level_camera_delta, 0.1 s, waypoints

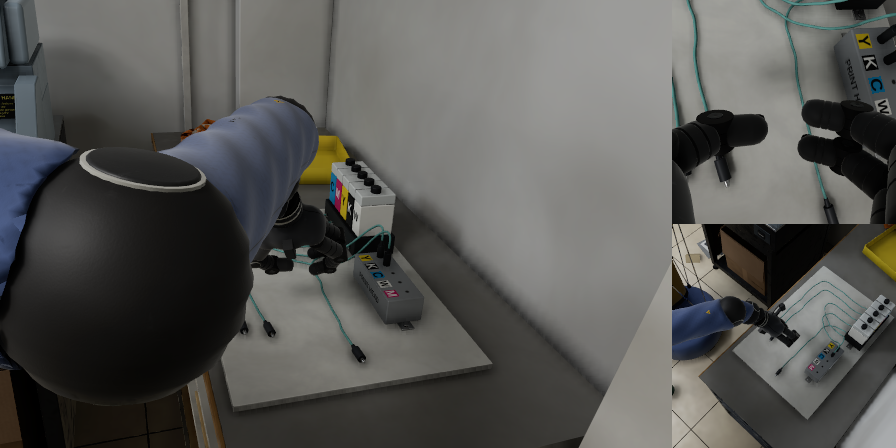R -21 504 874, 16 81 56, 98 -22 3, 24, tips 0 -24 158, 15 22 160, -15 22 160. Base. Camera 620, 3 44 90, 100 -7 0

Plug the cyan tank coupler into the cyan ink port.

R460505479474489503501t500500501i500501501m500501500 B500500499
